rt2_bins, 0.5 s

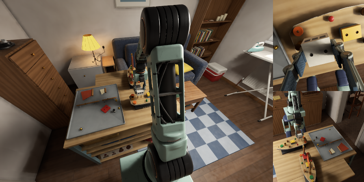R 511 -60 999, 1 0 -100, -1 -100 0, 55. Base. Head -16 45. Camera -2 113 1532, 68 -19 -71, -27 -96 0

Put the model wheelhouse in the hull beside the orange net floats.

0 128 128 101 128 128 128 172 128 128 128 128 128
